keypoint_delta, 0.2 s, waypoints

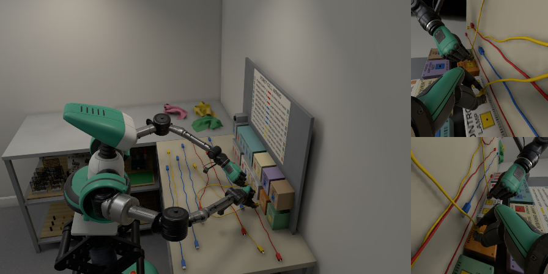R 220 1048 1240, 69 71 13, -19 0 98, 4, tips 15 33 124, 16 58 127, 6 45 64, -10 43 57, -22 42 52. L 190 1047 1395, 70 69 15, -22 0 98, 4, tips 15 -33 124, 16 -58 126, 7 -45 64, -10 -43 57, -22 -41 52. Base. Camera 1091, 0 48 88, 100 1 0

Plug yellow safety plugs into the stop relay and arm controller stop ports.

R506499502499501504501501495t501509497i501491498m500500500l500500500 L506500502501501495499501504t501493498i502508497m500500500r500500500l501500500
